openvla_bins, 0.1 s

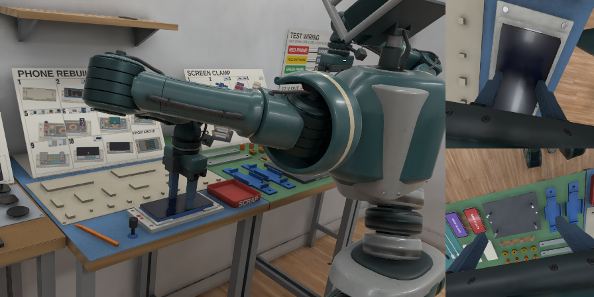R 321 -159 1214, -12 94 31, -73 13 -67, 110. L -100 120 974, -12 94 31, 67 30 -68, 54. Base. Camera 460, 11 -94 -31

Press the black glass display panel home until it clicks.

128 128 128 128 128 128 255 129 120 125 129 128 128 186 128 128 128
